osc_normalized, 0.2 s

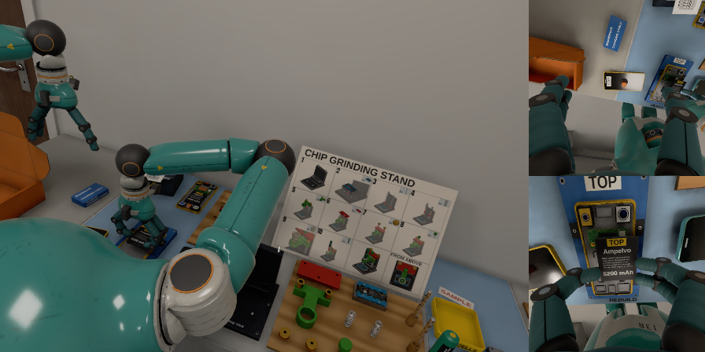R 346 -10 52, 1 0 -100, -18 -98 0, 43, tips 0 -29 130, 12 31 131, -12 31 131. L 436 213 242, 0 0 -100, 0 -100 0, 126, tips 0 75 145, 12 -74 147, -12 -74 147. Base. Camera -237 -314 687, 84 4 -54, 14 -98 16

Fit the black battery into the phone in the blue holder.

[-0.114, 0.067, -0.061, 0.000, 0.000, 0.000, 0.56, 0.000, 0.000, 0.000, 0.000, 0.000, 0.000, 0.000, 0.000, 0.000, 0.000, 0.000, 0.000, 0.000, 0.000, 0.000, -1.00, 0.000, 0.000, 0.000, 0.000, 0.000, 0.000, 0.000, 0.000, 0.000, 0.000, 0.000, 0.000]
